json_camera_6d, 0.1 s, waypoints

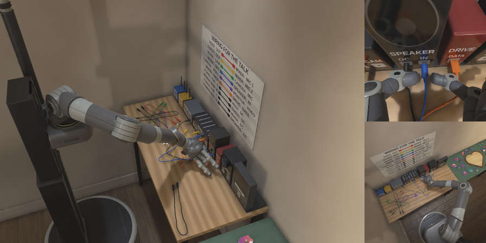R 144 188 1863, 70 40 59, 25 64 -73, 19, tips 0 -23 158, 30 122 159, 0 19 160, -30 123 158. Base. Camera 1382, -1 -77 -64
{"arm": {"position": [0.144, 0.188, 1.863], "rotation": [0.669, -0.659, -0.345, 0.249, 0.635, -0.731], "gripper": 0.019, "thumb": [0.000, -0.023, 0.158], "index": [0.030, 0.122, 0.159], "middle": [0.000, 0.019, 0.160], "ring": [-0.030, 0.123, 0.158]}, "base": [0.000, 0.000, 0.000]}

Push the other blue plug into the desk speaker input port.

{"arm": {"position": [0.138, 0.190, 1.861], "rotation": [0.655, -0.677, -0.335, 0.278, 0.628, -0.727], "gripper": 0.019, "thumb": [0.000, -0.023, 0.158], "index": [0.030, 0.124, 0.158], "middle": [0.000, 0.019, 0.161], "ring": [-0.030, 0.124, 0.158]}, "base": [0.000, 0.000, 0.000]}
